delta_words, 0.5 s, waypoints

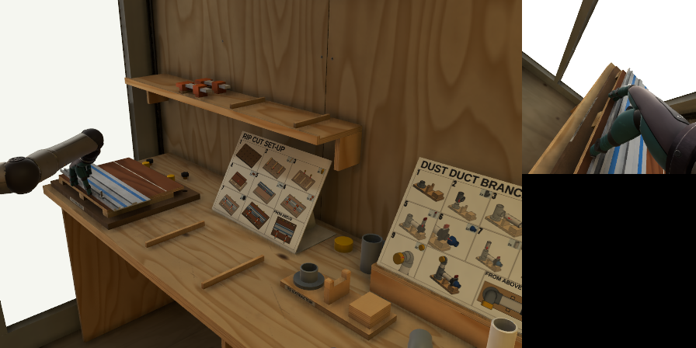R -654 743 1739, 2 100 5, -70 -2 71, 96, tips 17 -13 123, 24 106 124, 7 106 126, -10 40 66, -21 39 60. Base. Camera 811, 0 37 93, 100 1 0

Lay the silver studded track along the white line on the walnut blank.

R right 27 away 25 tipaway 0t496500500i500500500m498500499r500500500l500500500 B500500500
